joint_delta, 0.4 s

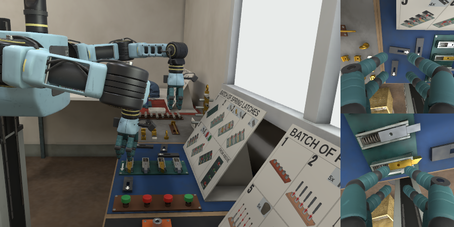R joints 84 22 -101 114 -96 78 15, 322 -7 58, -9 2 -100, -22 -98 0, 22, tips 19 -19 131, 19 19 131, -19 18 131, -19 -18 131. L joints 98 45 -93 94 -84 92 -41, 507 197 190, 0 -1 -100, 0 -100 1, 30, tips 18 23 131, 19 -23 131, -19 -23 131, -19 23 131. Torso joints 664. Base. Camera 371 -888 419, 11 97 -24, 99 -10 4

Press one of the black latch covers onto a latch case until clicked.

R494688491621429495906499t500500500i500500500m500500500r500500500 L500500500500500500500501t500500500i500499500m500500500r500500500 B500500500
